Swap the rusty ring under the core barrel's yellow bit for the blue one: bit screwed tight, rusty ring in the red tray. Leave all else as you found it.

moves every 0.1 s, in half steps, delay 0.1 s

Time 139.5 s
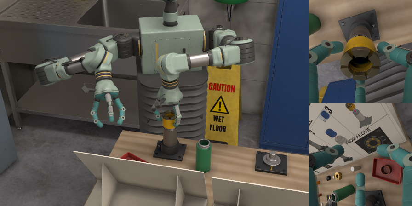C534 R455725565515566426483575564060t500462646i533519646m467519646e389713637 L510745594500600500400500492063t500539646i534480647m466480646e578683612

L502498503500348500500
L501498502500348500500
L501498502500348500500
L501496502500348500500
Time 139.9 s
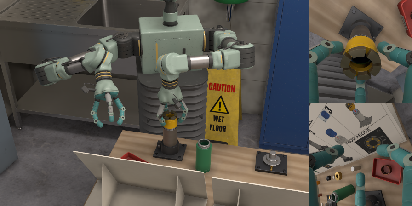C534 R455725565515566426483575564060t500462646i533519646m467519646e389713637 L510745594500600500439500421063t500539646i534480647m466480646e578687611

L502498503500348500500
L502498503500348500500
L502498503500348500500e495534491
L501498502500346500500
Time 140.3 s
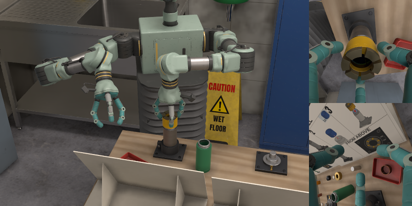C534 R455725565515566426483575564060t500462646i533519646m467519646e389713637 L510745594500600500518500402063t500539646i534480647m466480646e578690610

L501496502500346500500
L501496502500348500500
L502496503500348500500
L502498503500348500500
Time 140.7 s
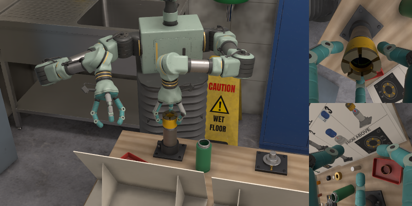C534 R455725565515566426483575564060t500462646i533519646m467519646e389713637 L510745594500600500585500448063t500539646i534480647m466480646e578695609

L502498503500348500500
L501498502500356500500
L501498502500394500500
L501498502500438500500
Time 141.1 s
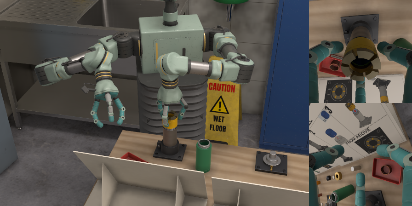C534 R455725565515566426483575564060t500462646i533519646m467519646e389713637 L510745594500600500597500526063t500539646i534480647m466480646e577700608

hold
hold
hold
hold
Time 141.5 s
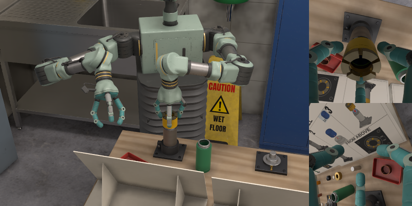C534 R455725565515566426483575564060t500462646i533519646m467519646e389713637 L510745594500600500590500543063t500539646i534480647m466480646e577702608

Lt500496501i496503500m504502501
hold
Lt500495500i496503500m504503500
L502496503500510500500i495502499m505503499e497508499
L502498503500548500500t500491497i488506496m513508496e500500500
L502498503500592500500t500485495i482510493m520512492
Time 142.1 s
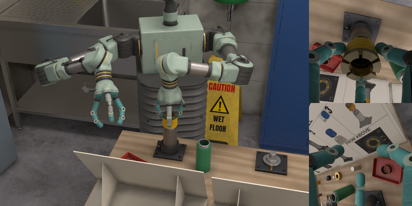C534 R455725565515566426483575564060t500462646i533519646m467519646e389713637 L510745594500600500591500542055t500536647i530483647m468481647e577702608

L502498503500628500500t500487496i485509495m517509494
L502496503500644500500t500489497i488508496m516508495
L501496502500650500500t500490497i489507496m514507495
L501496502500652500500t500491497i490507496
